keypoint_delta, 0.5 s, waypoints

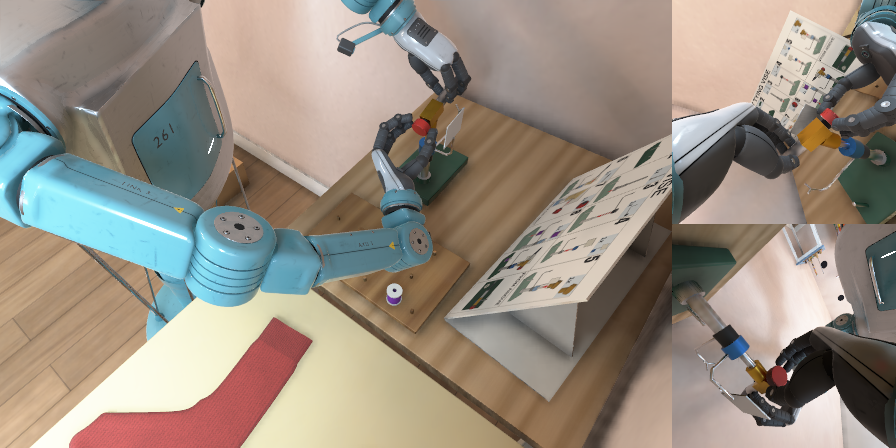R 106 549 616, 62 -31 73, -77 -1 64, 33, tips 15 23 124, 24 71 125, 6 71 125. L 157 516 674, 38 92 10, -69 21 70, 12, tips 16 -32 124, 25 -59 126, 6 -59 125. Base. Camera 1507, -5 79 60, 100 7 0

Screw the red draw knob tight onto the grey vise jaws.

R500500500487474501515524498t500500500i500500500m500500500 L500501500508498492493503508t504482494i498510497m499508496 B500500500
